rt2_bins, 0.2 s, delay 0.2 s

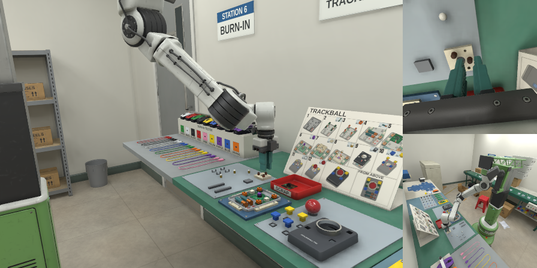R 769 -63 44, 0 0 -100, 100 1 0, 16. Base. Camera 15 -918 440, 47 86 -22, 87 -49 -5

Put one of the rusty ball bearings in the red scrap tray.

0 128 128 121 128 128 128 211 128 128 128
